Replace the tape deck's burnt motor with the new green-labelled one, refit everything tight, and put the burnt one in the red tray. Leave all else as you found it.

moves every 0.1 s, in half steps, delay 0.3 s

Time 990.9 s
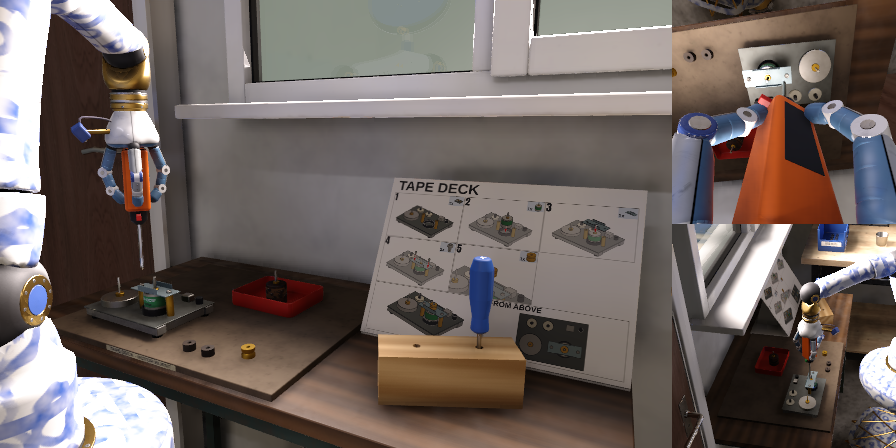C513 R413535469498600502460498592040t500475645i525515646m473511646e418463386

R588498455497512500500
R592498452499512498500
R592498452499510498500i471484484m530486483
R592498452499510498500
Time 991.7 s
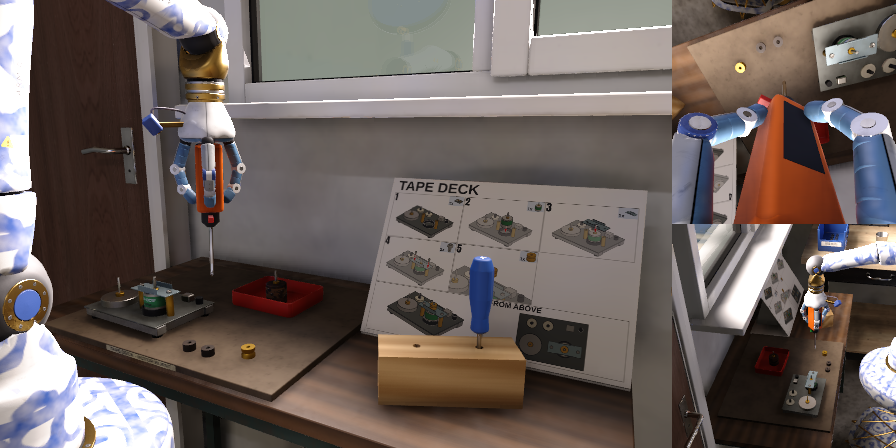C513 R454534449498600502477498597040t500475645i526515646m474512646e423461373

R588498455499510498500
R590498453499510498500
R593498454499512498500
R591498455499512498500
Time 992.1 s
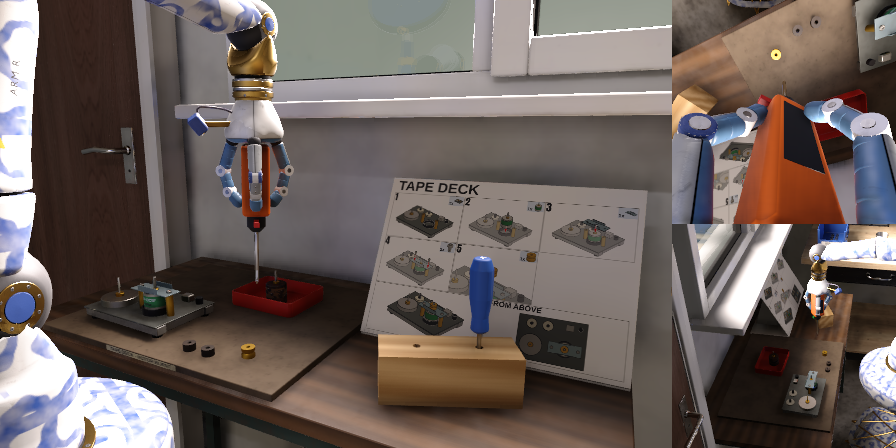C513 R474534439499600501485498599040t500475645i526515646m474512646e426461374

R590498453499512498500
R588498455500512497500
R591498455500512497500
R593498454499510498500
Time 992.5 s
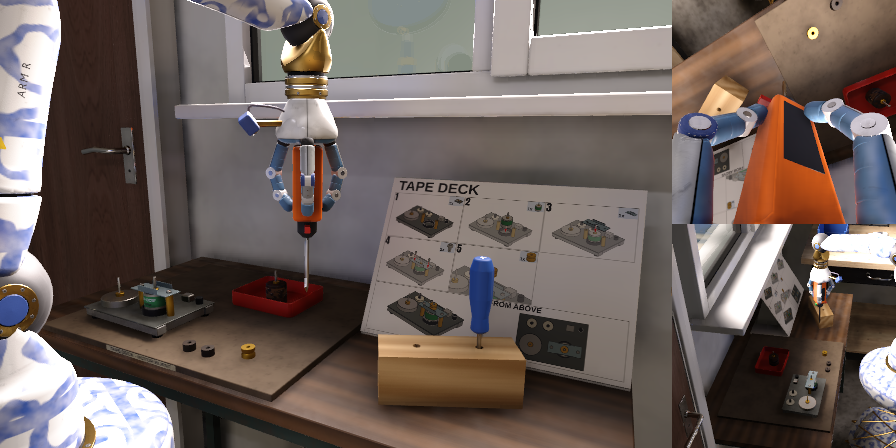C513 R495534429499600501494499600040t500475645i526515646m474512646e433463378

R591498455500510500500e551522529
R585502457499512498500e552526526
R570516463499510498500e545524517
R548532474500506497500
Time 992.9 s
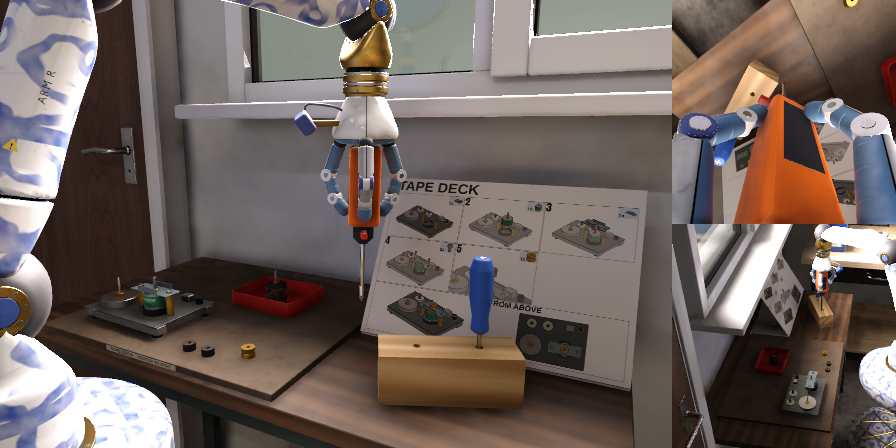C513 R515534419499600501502499600040t500475645i526515646m474512646e444467384

R523538488
R506532498
R498518501
R498504501500500500500
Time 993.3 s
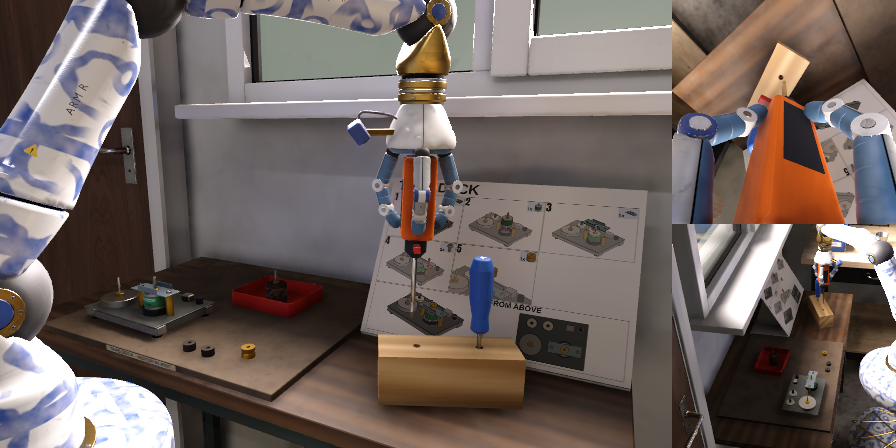C513 R529539412500600501508499600040t500475645i526515646m474512646e452471387

hold
hold
R496510498500498497500t500520491i473486486m528486485
R492522499499498496500t500517493i476487489m525488488
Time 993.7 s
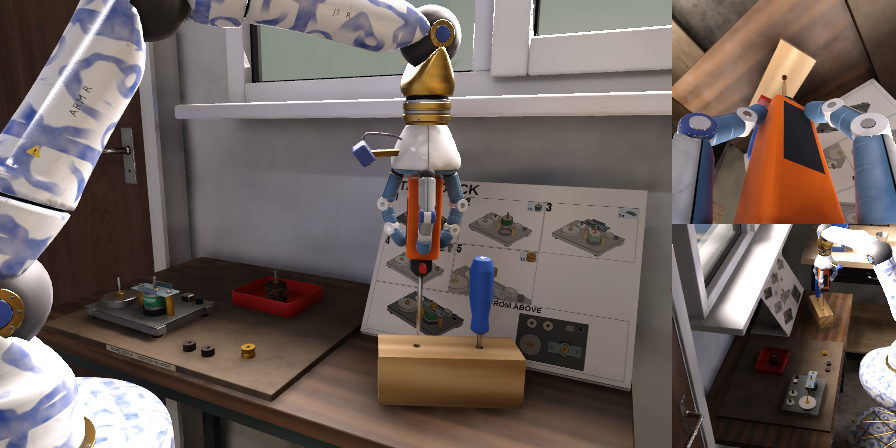C513 R529543412500600501508499600040t500475645i526515646m474512646e452472387

R493524500t500515493i479489490m523489489
R497522500t500514494i480489491m521490490
R502530499t500513495i481490492m520491491
R500540500t500512495i482490492m519492492
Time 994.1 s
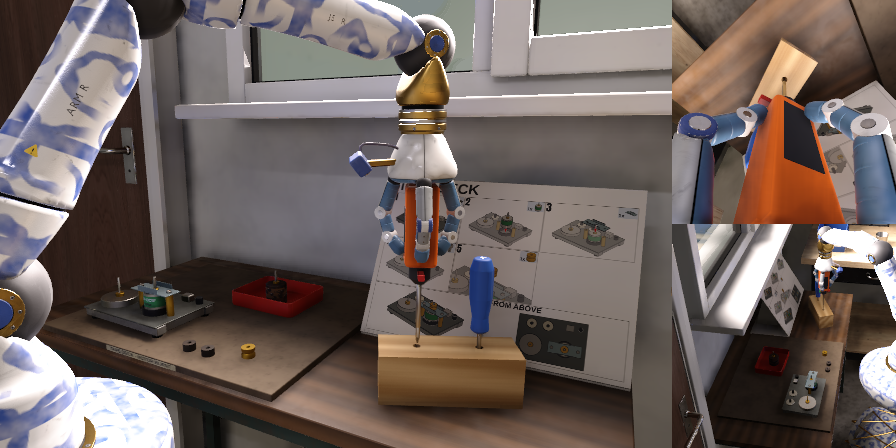C513 R528547412502600500507499600040t500475645i526515646m474512646e450471387

R500548500t500512496i483491493
R499548498m518492493
R499536498t500512496
R500520500i484492493m517492493
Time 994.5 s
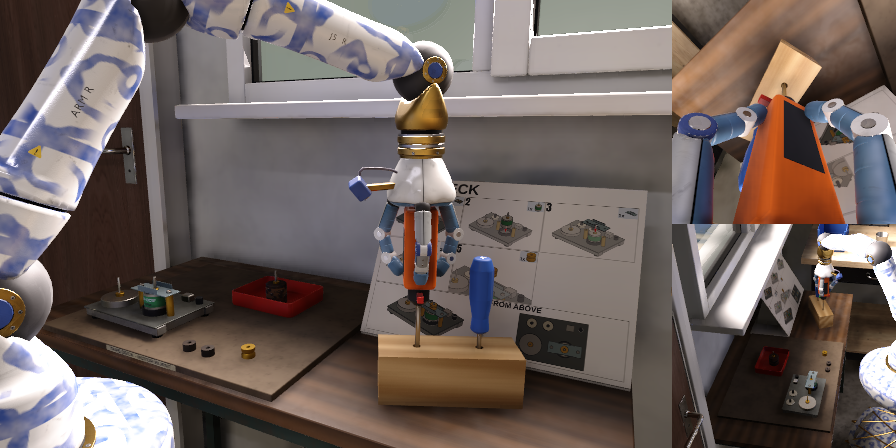C513 R528557412501600500508500600041t500474645i526515646m474512646e452472388

R500508500i484492494
Rt500511495
hold
hold
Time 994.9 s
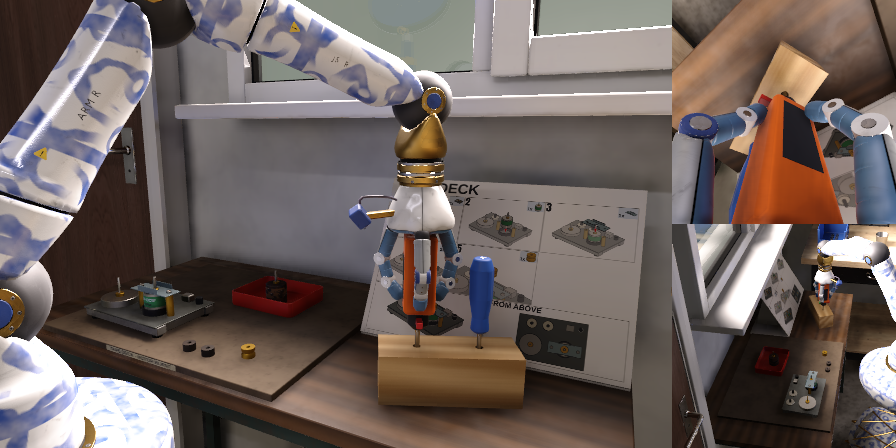C513 R528562412501600500508499600041t500474646i526516646m474512646e453473389

R500500500t500508498i487493496m514494495
Rt500495503i501501502m500502502
Rt500469506i522513505m479515505
Rt500452503i539523502m465523504
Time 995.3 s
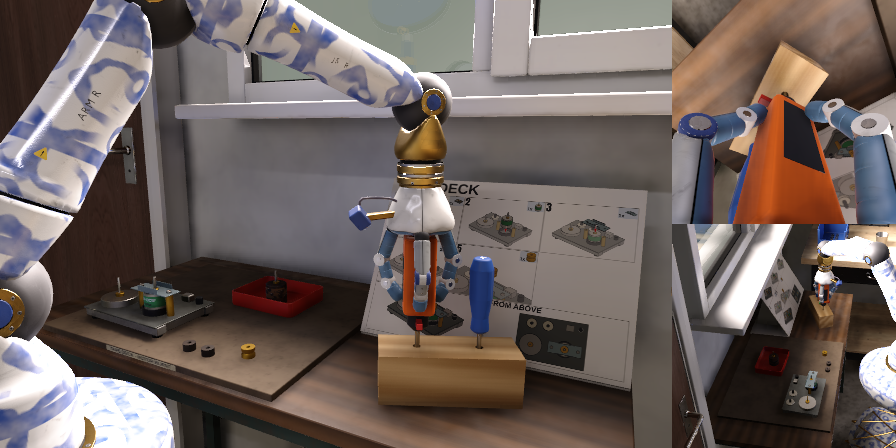C513 R528563412502600500508499600041t500474646i526516646m474512646e453473389

Rt500456499i537521499m463523499
Rt500473496i525514496m475515496
Rt500487496i513507496m485509495
Rt500493497
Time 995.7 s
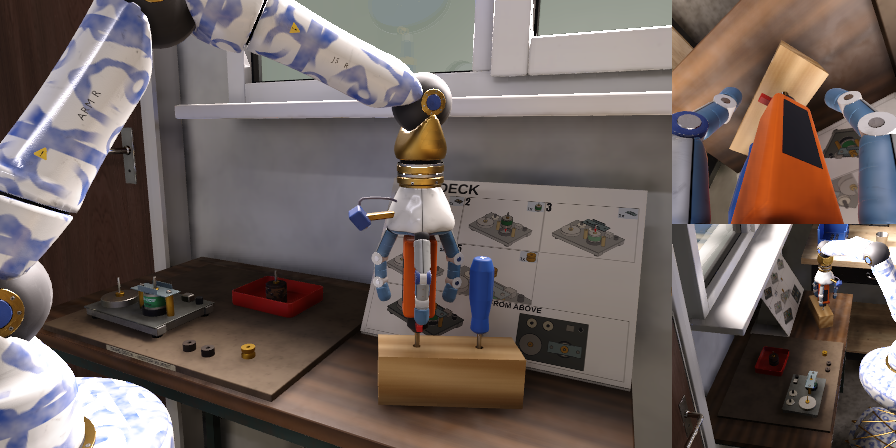C513 R528563412502600500508499600118t500431651i558534651m444532651e453473389

Rt500495498
hold
Rt500499500m499501500
R500492500t500501501
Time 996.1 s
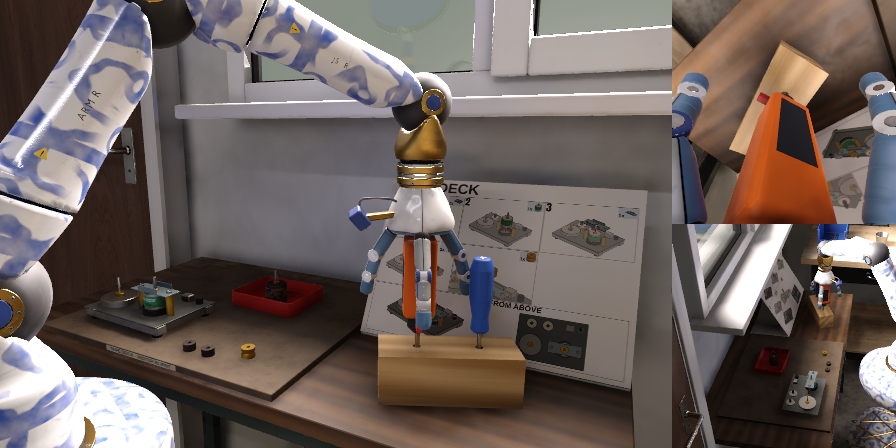C513 R528563412502600500508499600142t500418647i571541647m430540647e453473389

R500474500
R500450500t500501500
R500426500
R498408501
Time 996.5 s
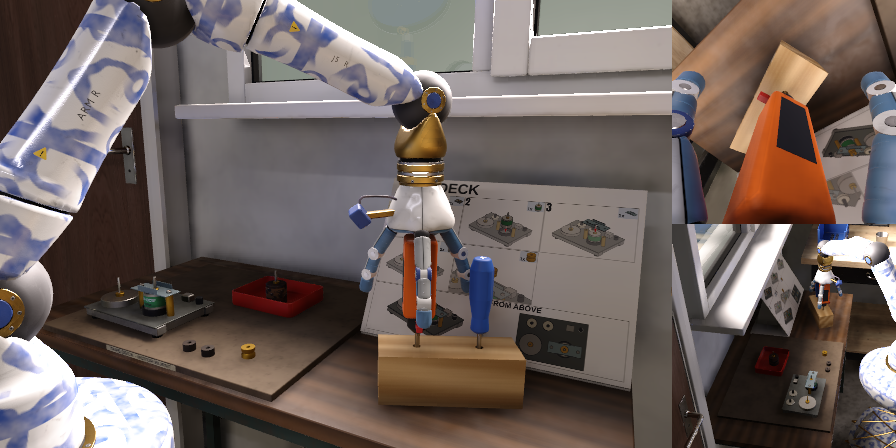C513 R528560412502600500508499600142t500417647i571541647m429541647e453473388

R497402500
R484412505500498500500t500505500i496498500m504498500
R449444518t500510500i491495500m509495500
R418472531500498503500t500512500i491494500m510494500
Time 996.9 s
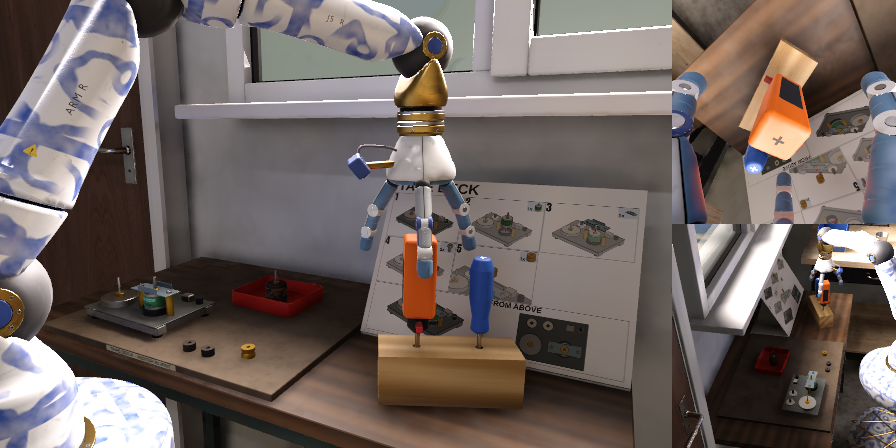C513 R528541412502600501508499600142t500418647i571541647m429541647e450470385

R408492533500496503500t500510500i492495499m509495499
R406508534t500507500i492495499m509495499
R406522534500498503500t500506500i491495500m509495500
R411538531500496503500t500505500i490495500m510494500
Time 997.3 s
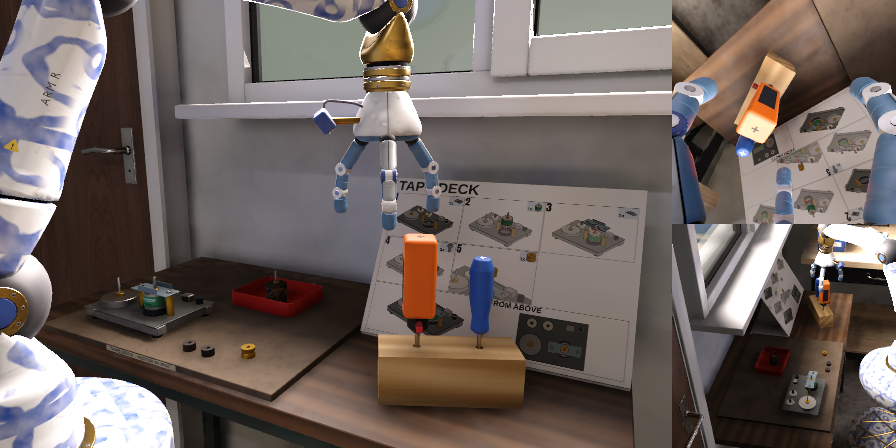C513 R513533417502600501505499600124t500430647i561535647m439535647e439465380

R420554529500496503500t500506500i490494500m511494500
R427566526500496503500t500507500i490495500m510494500
R437576522500496503500t500508500i490494500m510494500
R443580520501496502500t500508500i490494498m511494497
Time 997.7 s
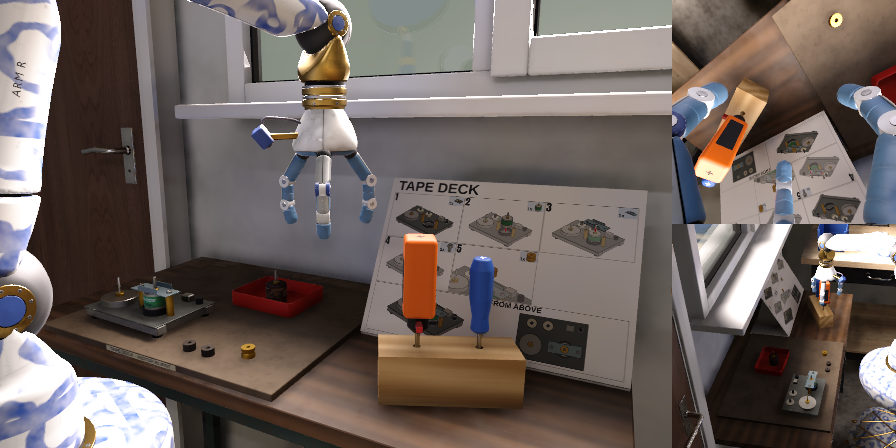C513 R493541424501600500503499600102t500438647i550529647m451528647e429462374

R445582520501496502500t500508499i490494494m510494493
R444584519501496502500t500508500i490494490m510494489
R444582519501496502500t500508500i489494488m510494489
R449582518501496502500t500511495i490494491m510494492
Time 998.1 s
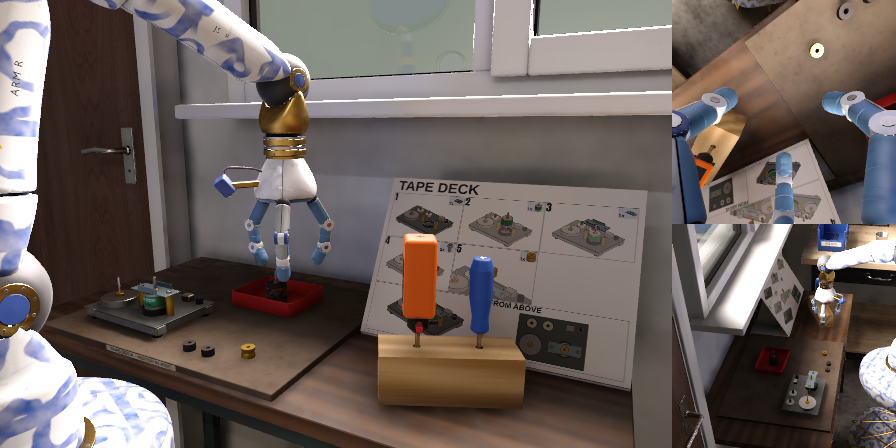C513 R480559429500600500500500600076t500447647i538522645m464521644e428462376

R457578516t500512490i491495495m508495496
R467570512501498502500t500511488i497498498m503499499e505512541
R478552507t500512491i496498500m503499500
R488532501t500510495i498499500
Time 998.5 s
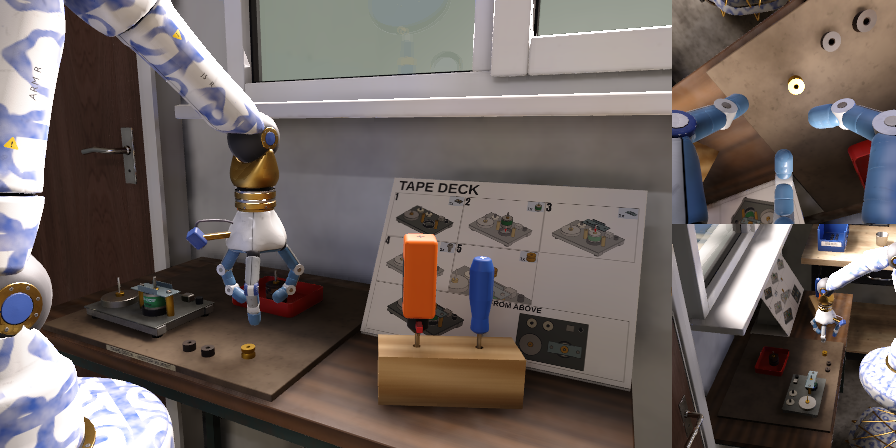C513 R468578433499600500498500600049t500460642i525515633m475514633e430464382

R497514500t500508498
R500504500t500496503i497498499m503498499
Rt500493503i499500500m500499500
Rt500499499
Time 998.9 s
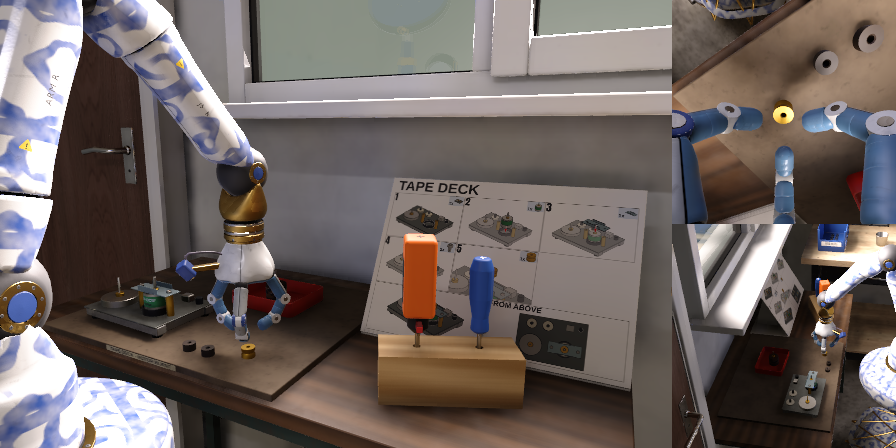C513 R465586434499600501497499600036t500473633i522513633m478513633e430465388

R500502500t500506497
R500514500i501500500
R500524500
R500526500
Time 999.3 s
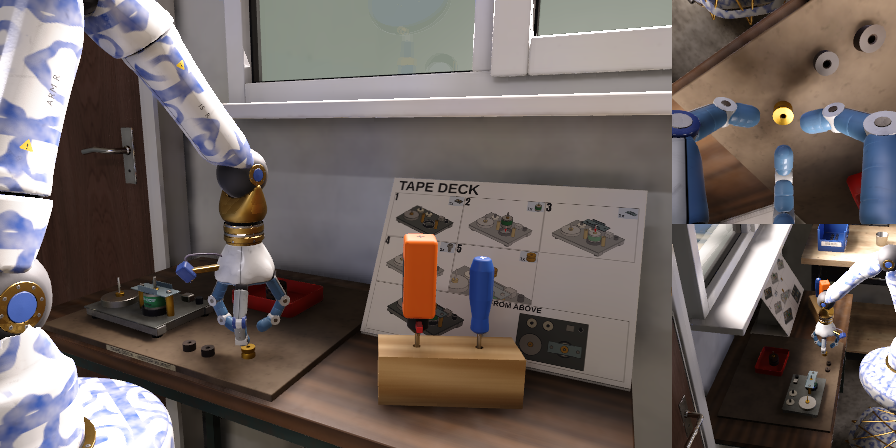C513 R465586434499600501497499600036t500471634i521512633m478512633e430465388

R500522500
R500518500
R500514500
hold
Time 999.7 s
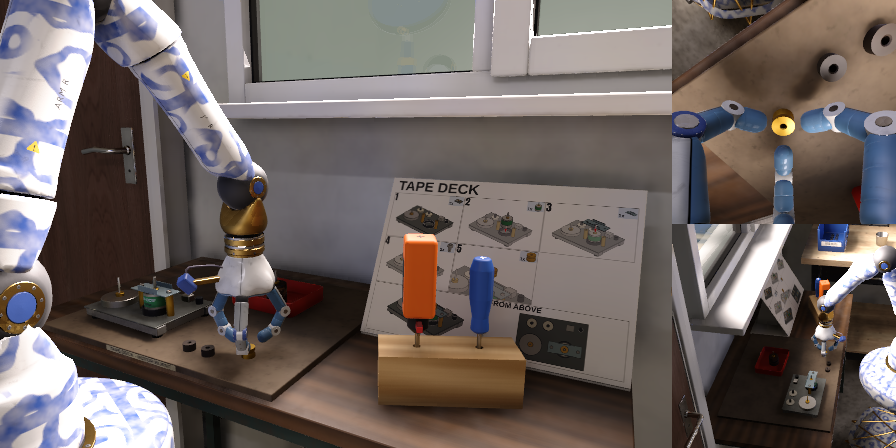C513 R465592434499600501497499600034t500475633i522512633m478512633e432467392

hold
R500500500t500501500i498499500m502499500
Rt500504500i496498500m505498500
Ri496498500
Rt500504500i496498500m505498500
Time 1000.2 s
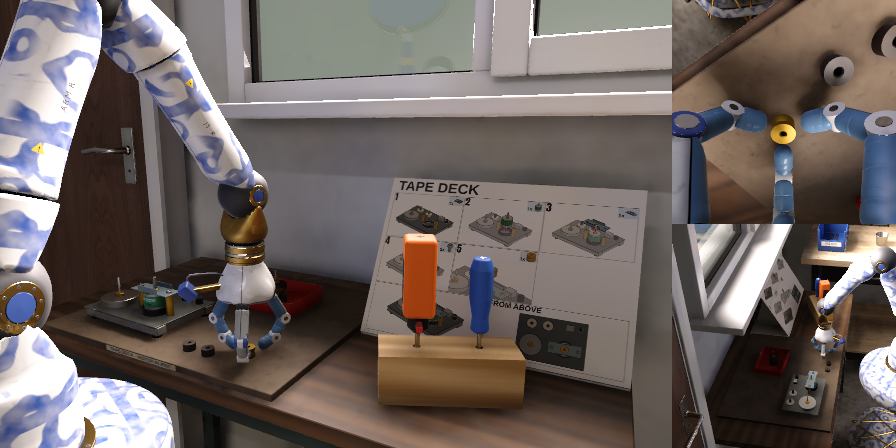C513 R465594434499600501497499600034t500475633i521512633m478512633e433468393

Rt500504500i496497500m505497500
Ri496497500
Rt500504500i496497500m504497500
Rt500504500i495498500m502499500
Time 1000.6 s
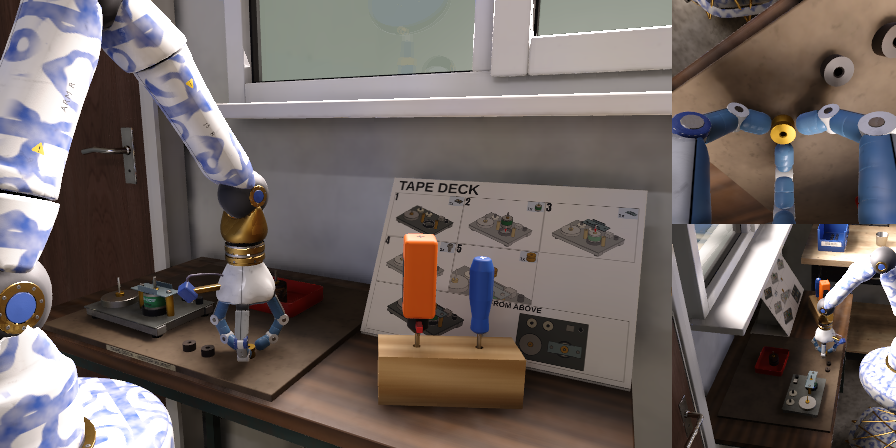C513 R465594434499600501497499600023t500480633i517510633m484509633e433468393

Rt500500499i498499498m502499498
Rt500502497i495497496m506497496
Rt500505495i492495493m509495493
Rt500506496i491495494m509495494
hold
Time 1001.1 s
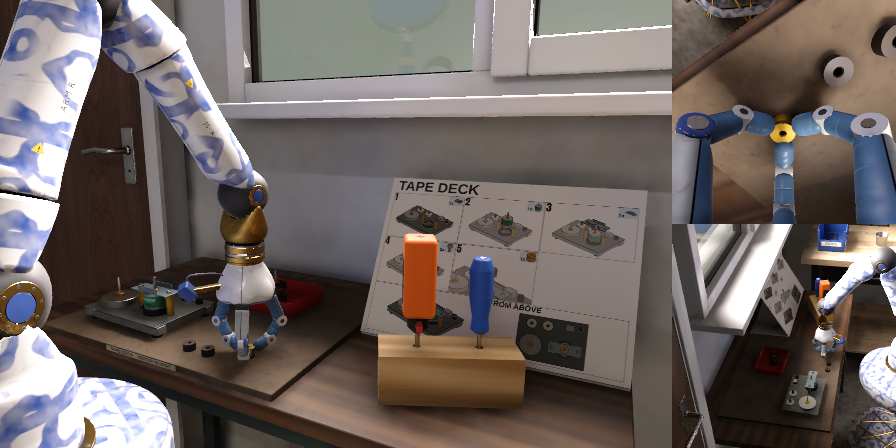C513 R465593434499600501497499600018t500482633i514508633m486508633e433468393

Ri492496495
hold
hold
R500480500
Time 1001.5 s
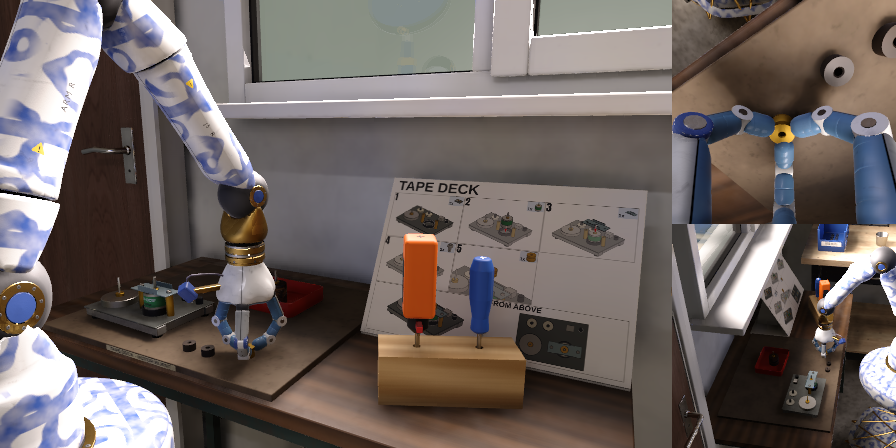C513 R465594434499600501497499600016t500482632i514507632m487508632e433468393

R500460500
R500436500
R498418501
R486412508
R473416520
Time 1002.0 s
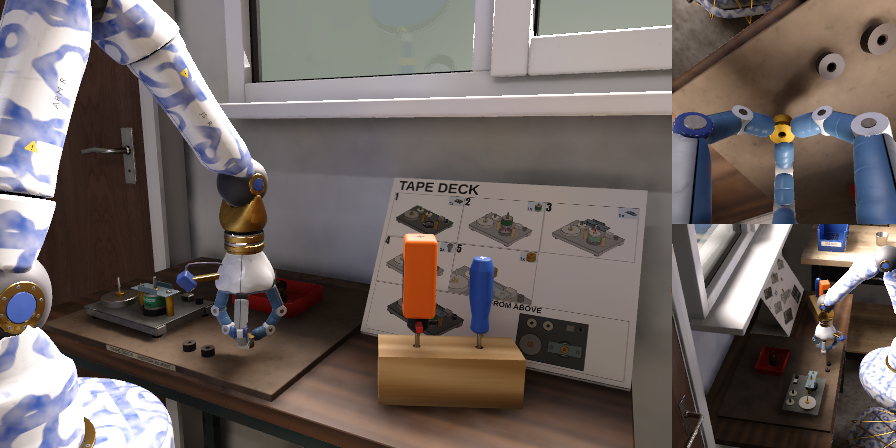C513 R465585434499600501497499600016t500482632i514507632m487508632e430465387

R452440536
R433462547
R423482554
R420494557
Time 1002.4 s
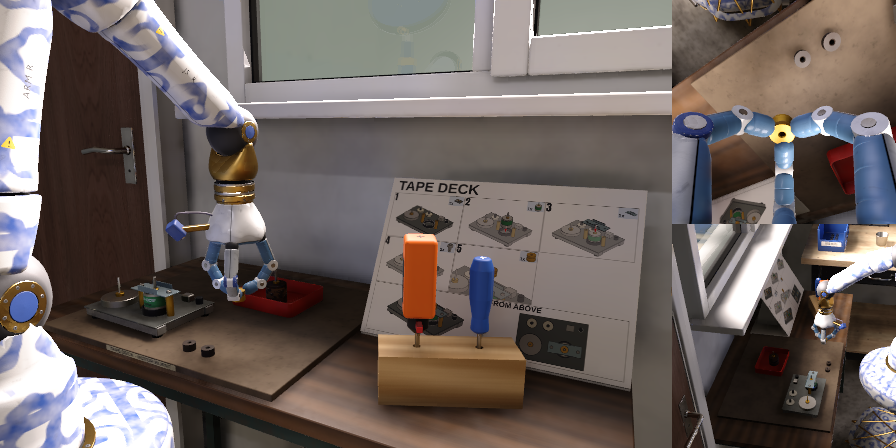C513 R459568438499600501497499600016t500482632i514507632m487508632e425462378

R418500558
R420500557
R422500555
R420500557
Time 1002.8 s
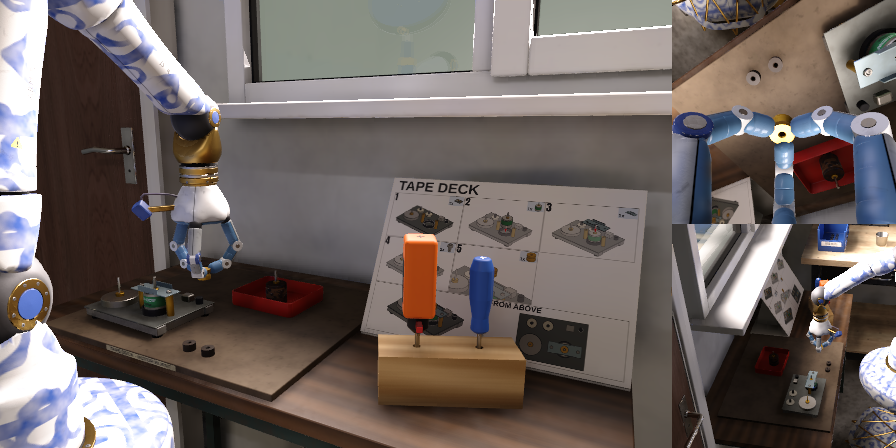C513 R441566450499600500497500600016t500482632i514507632m487508632e422463382

R425500553m508494494
R434502546
R455512530
R479520515
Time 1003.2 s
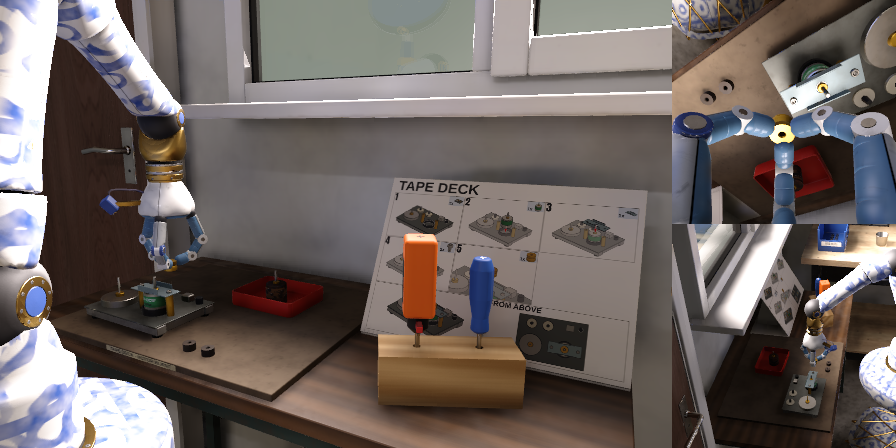C513 R424566462499600500497500600016t500482632i514507632m487508632e420465390

R494514505t500504498i494497496m506495495
R500504500500500500500i495497497m505496496
hold
Rt500503498
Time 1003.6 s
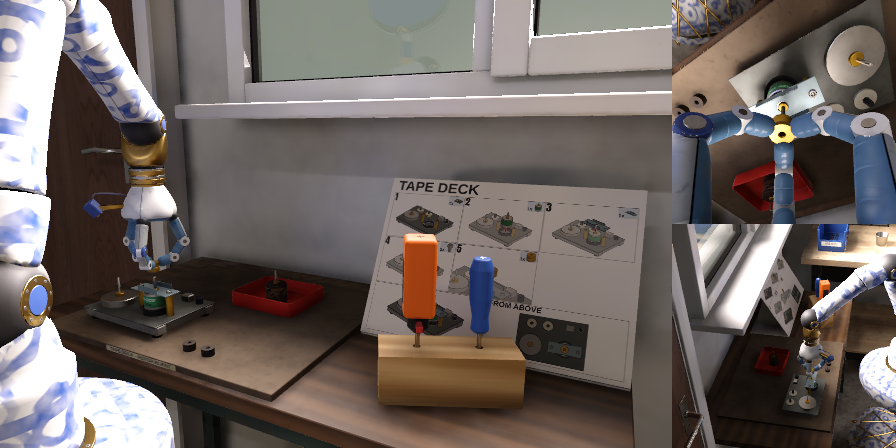C513 R417569467498600500497499600016t500482632i514507632m487507632e418467395

hold
R500506500502500499500
R501512502
R501514502
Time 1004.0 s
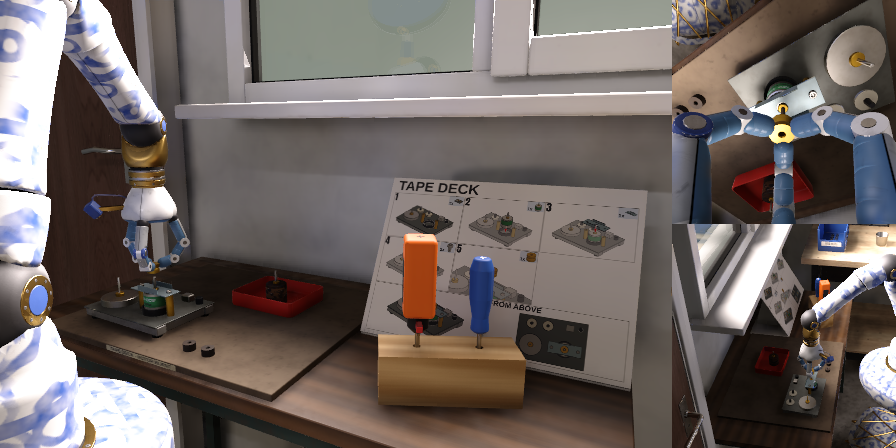C513 R417569467499600500497500600017t500482632i514507632m487507632e418467395

R502514499
R500514500
R500516500
R500518500
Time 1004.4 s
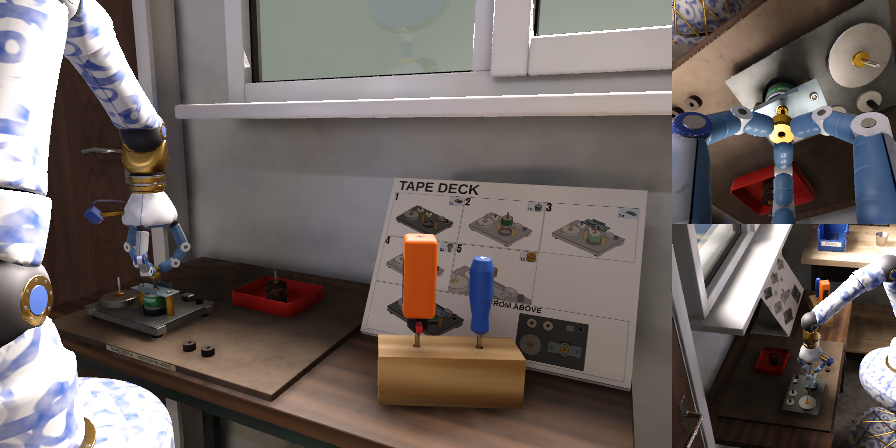C513 R418572467499600501497499600017t500482632i514507632m487507632e418467396

R500518500e492504509
R500516500
R500512500
hold
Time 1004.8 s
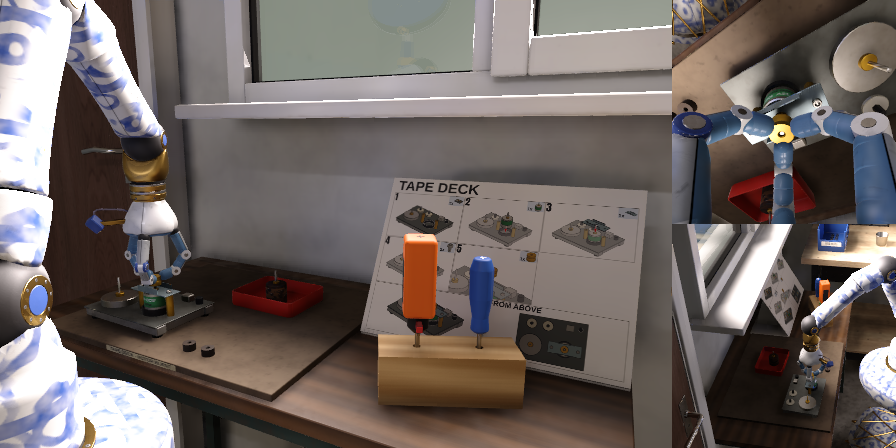C513 R418576467499600501497499600017t500482632i514507632m487507632e418468398

Rt500505498i495497497
Ri494496496m507495496
Rt500506498i493495496
Rt500504498i495496497m506496497
Rt500502499i498499499m502499499
Rt500499500i501500500m499500500
Rt500498500i501501500m499501500
R500504500t500498500i502501500m498501500
Rt500497501i502501500m497502501
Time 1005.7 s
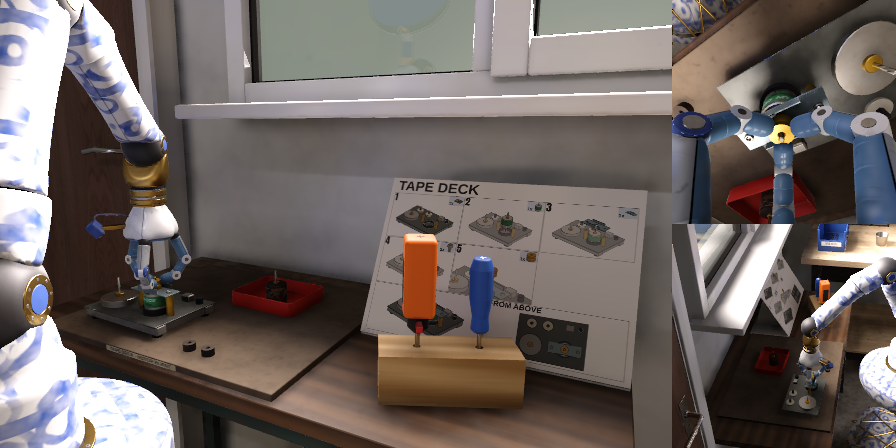C513 R418577467499600501497499600017t500481631i514507632m487507631e417469399

Rt500493501i506504500m492504501
Rt500492502m491506502
Rt500491503i505503501m490506503
Rt500493504m492505503
Rt500494504m493504503
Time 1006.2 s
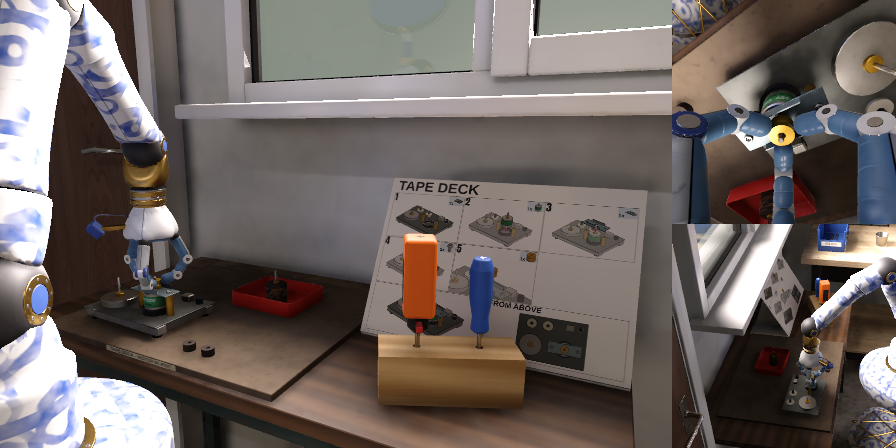C513 R417578467499600501497499600028t500477630i519511632m482510630e417469399

Rm498502501
Rm502499500
Rm504498499
Rt500495504
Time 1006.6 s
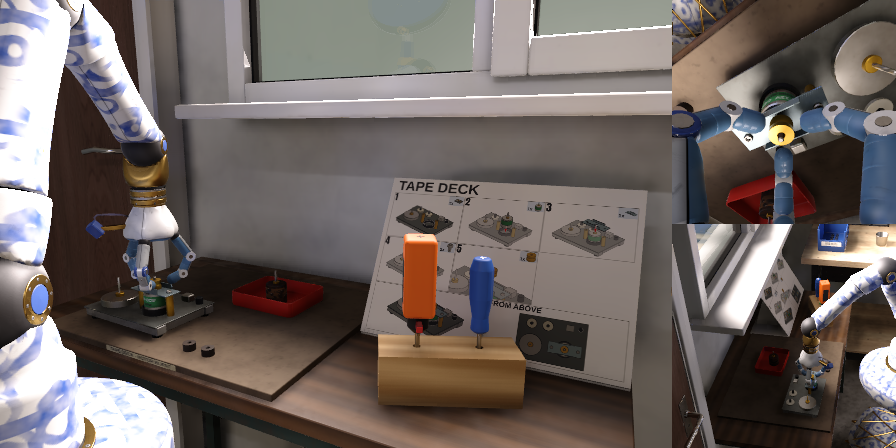C513 R417577467499600501497499600038t500473631i521512633m475515633e417469399

R500502497
R500488497t500496504
R500468497t500496504
R499442496t500501501
R497424492t500501498i503502500m497502500
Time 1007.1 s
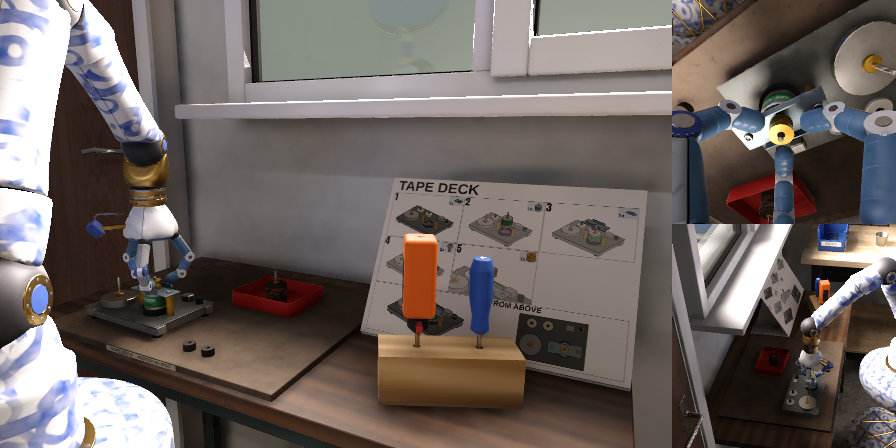C513 R417577467499600501497499600036t500472633i521512633m478513632e417468398

R489420481t500497499i508505503m492505503
R481420467499500498500t500493504i513508509m488507509
R478426459t500487512i515509514m485509514
R479438458t500484511i515509510m485508510
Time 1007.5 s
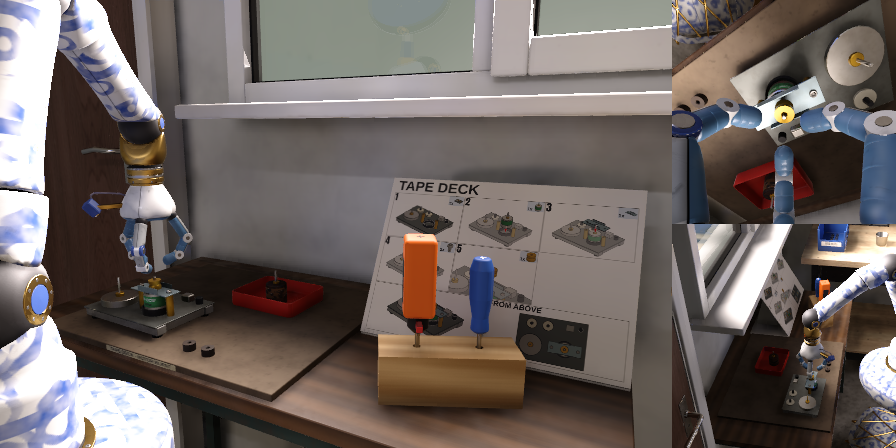C513 R417564466499600501497498600039t500470634i523513633m477513632e417465389

R483454467t500482507i516509506m484509506
R487470480t500485502i512507501m488507501
R493486490t500491500
Rt500495500m497502500
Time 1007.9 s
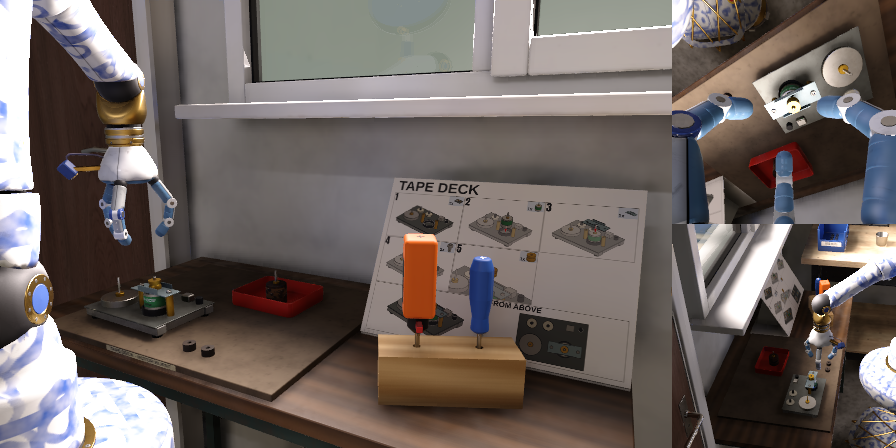C513 R412548457500600502497498600076t500455645i540523646m460523646e417462377

Rt500498500
hold
hold
hold
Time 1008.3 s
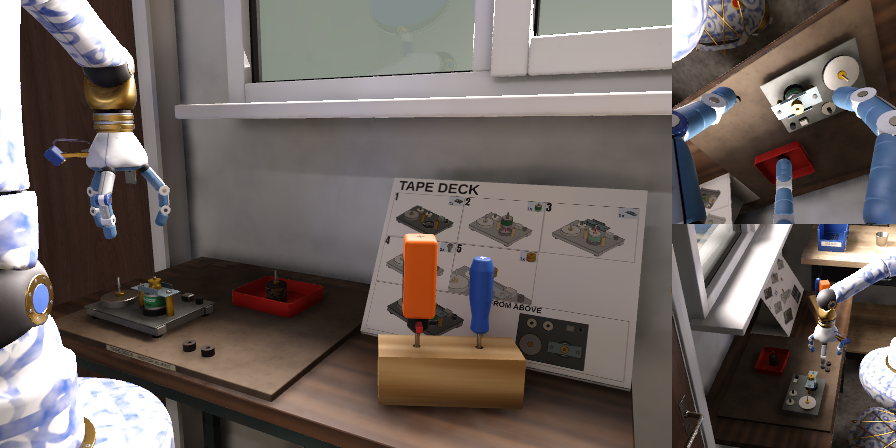C513 R411546455500600501497499600099t500443647i550529646m450529646e417461376

hold
hold
hold
hold
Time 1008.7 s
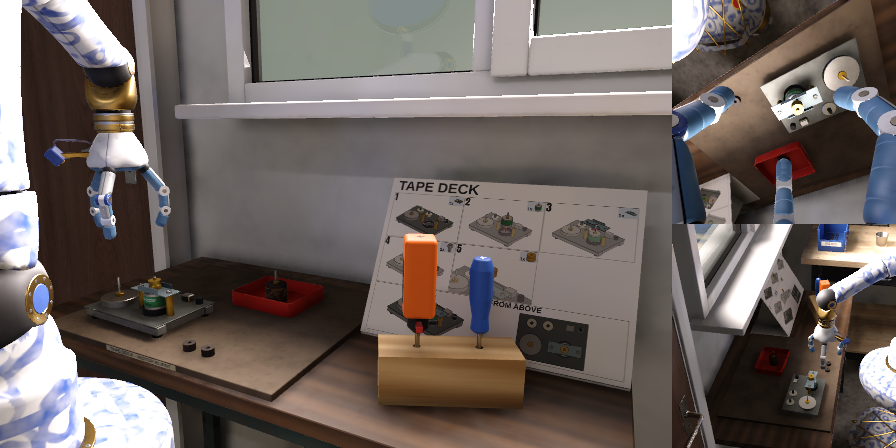C513 R411546455500600501497499600100t500442647i550529646m450529646e417461376

hold
hold
hold
hold
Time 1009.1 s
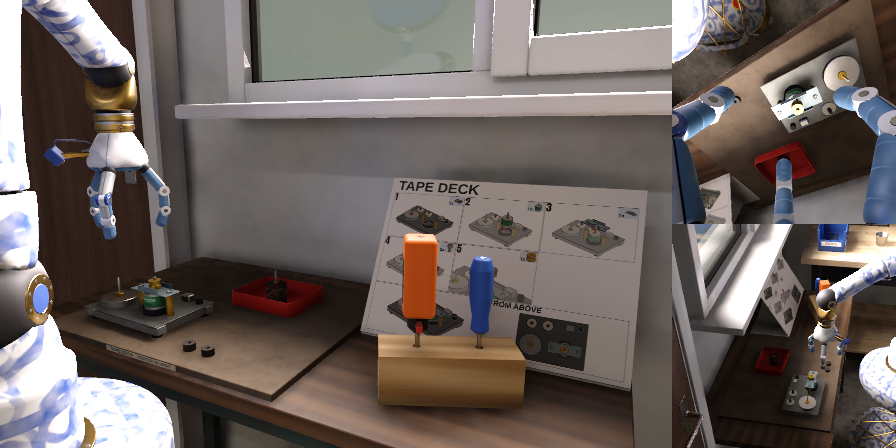C513 R411546455500600501497499600100t500442647i550529646m450529646e417461376

done
